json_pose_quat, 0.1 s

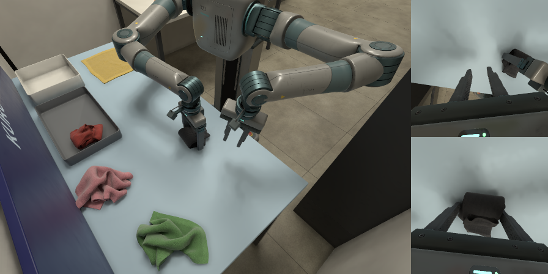R 515 203 12, 0 0 -100, -32 -95 0, 102. L 503 381 132, -2 -17 -98, 26 -95 16, 40. Base. Camera 944 610 765, -48 -39 -79, -63 78 0
{"right": {"position": [0.515, 0.203, 0.012], "rotation": [0.000, -0.987, 0.164, 0.000], "gripper": 0.102}, "left": {"position": [0.503, 0.381, 0.132], "rotation": [0.084, 0.987, 0.131, -0.024], "gripper": 0.040}, "base": [0.000, 0.000, 0.000]}

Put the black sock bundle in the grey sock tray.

{"right": {"position": [0.515, 0.202, 0.011], "gripper": 0.100}, "left": {"position": [0.504, 0.381, 0.132]}}
